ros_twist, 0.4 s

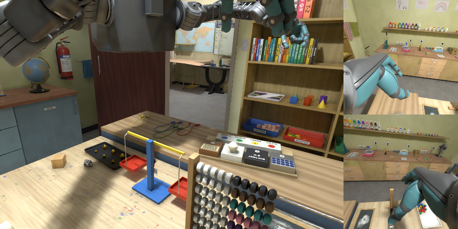R 616 -205 565, 10 44 -89, 98 -19 1, 96, tips 15 -12 123, 21 106 124, 4 106 125, -13 107 122. L 491 373 529, 43 -46 -78, -82 -56 -12, 28, tips 15 -14 125, 15 -71 126, 6 -43 75, -10 -40 67. Base. Camera 801 -549 539, -69 64 -33, 68 74 2

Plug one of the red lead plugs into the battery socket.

right_twist: {linear: {x: 0.000, y: 0.000, z: 0.000}, angular: {x: 0.00, y: 0.00, z: 0.00}}
right_gripper: {position: 0.096}
right_thumb: {thumb_x: 0.000, thumb_y: 0.000, thumb_z: 0.000}
right_index: {index_x: 0.000, index_y: 0.000, index_z: 0.000}
right_middle: {middle_x: 0.000, middle_y: 0.000, middle_z: 0.000}
right_ring: {ring_x: 0.000, ring_y: 0.000, ring_z: 0.000}
left_twist: {linear: {x: -0.026, y: 0.021, z: -0.115}, angular: {x: -0.44, y: -0.18, z: 0.14}}
left_gripper: {position: 0.015}
left_thumb: {thumb_x: 0.000, thumb_y: -0.024, thumb_z: -0.005}
left_index: {index_x: 0.002, index_y: 0.017, index_z: -0.006}
left_middle: {middle_x: 0.000, middle_y: 0.000, middle_z: -0.004}
left_ring: {ring_x: 0.000, ring_y: 0.000, ring_z: -0.002}
cmd_vel: {linear: {x: 0.000, y: 0.000}, angular: {z: 0.000}}
